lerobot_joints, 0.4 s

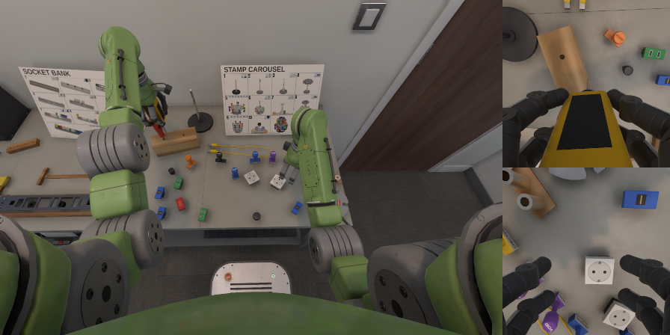R joints -6 -18 61 69 122 145 -19, 467 -159 125, 0 0 -100, -84 54 0, 64, tips 18 -40 147, 18 40 146, -18 40 146, -18 -40 146. L joints 13 32 63 7 44 -126 28, 631 321 237, 1 0 -100, -100 6 0, 33, tips 18 25 146, 18 -24 145, -18 -22 145, -18 29 145. Torso joints 753. Base. Camera 101 0 802, 49 -1 -87, -2 -100 0
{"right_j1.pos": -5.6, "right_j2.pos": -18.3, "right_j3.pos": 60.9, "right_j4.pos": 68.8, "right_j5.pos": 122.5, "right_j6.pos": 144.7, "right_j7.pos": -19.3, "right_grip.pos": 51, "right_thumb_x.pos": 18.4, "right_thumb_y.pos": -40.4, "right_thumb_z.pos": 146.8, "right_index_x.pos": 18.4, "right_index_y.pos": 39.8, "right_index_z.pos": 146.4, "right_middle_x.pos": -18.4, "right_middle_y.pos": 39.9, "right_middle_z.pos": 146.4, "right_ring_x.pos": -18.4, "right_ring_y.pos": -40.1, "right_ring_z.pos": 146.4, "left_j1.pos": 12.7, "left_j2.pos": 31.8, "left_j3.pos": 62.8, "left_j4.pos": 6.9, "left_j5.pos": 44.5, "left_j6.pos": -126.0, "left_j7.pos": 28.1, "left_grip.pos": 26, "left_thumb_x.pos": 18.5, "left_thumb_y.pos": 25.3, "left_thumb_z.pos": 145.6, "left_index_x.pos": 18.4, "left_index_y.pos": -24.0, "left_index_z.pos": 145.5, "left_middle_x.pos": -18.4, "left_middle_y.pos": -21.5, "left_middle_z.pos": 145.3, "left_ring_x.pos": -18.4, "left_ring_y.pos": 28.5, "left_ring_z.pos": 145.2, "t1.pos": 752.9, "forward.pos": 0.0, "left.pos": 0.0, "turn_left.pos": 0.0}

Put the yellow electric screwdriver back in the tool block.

{"right_j1.pos": -5.6, "right_j2.pos": -18.6, "right_j3.pos": 61.1, "right_j4.pos": 69.0, "right_j5.pos": 122.4, "right_j6.pos": 144.8, "right_j7.pos": -19.3, "right_grip.pos": 51, "right_thumb_x.pos": 18.4, "right_thumb_y.pos": -40.3, "right_thumb_z.pos": 146.8, "right_index_x.pos": 18.4, "right_index_y.pos": 40.2, "right_index_z.pos": 146.3, "right_middle_x.pos": -18.4, "right_middle_y.pos": 40.2, "right_middle_z.pos": 146.3, "right_ring_x.pos": -18.4, "right_ring_y.pos": -40.4, "right_ring_z.pos": 146.4, "left_j1.pos": 7.9, "left_j2.pos": 46.8, "left_j3.pos": 45.6, "left_j4.pos": 3.7, "left_j5.pos": 38.8, "left_j6.pos": -116.2, "left_j7.pos": 42.3, "left_grip.pos": 14, "left_thumb_x.pos": 18.0, "left_thumb_y.pos": -13.7, "left_thumb_z.pos": 125.6, "left_index_x.pos": 21.4, "left_index_y.pos": 27.9, "left_index_z.pos": 105.5, "left_middle_x.pos": -14.4, "left_middle_y.pos": 25.5, "left_middle_z.pos": 113.3, "left_ring_x.pos": -13.4, "left_ring_y.pos": -10.5, "left_ring_z.pos": 129.2, "t1.pos": 753.0, "forward.pos": -0.1, "left.pos": 0.1, "turn_left.pos": 0.0}
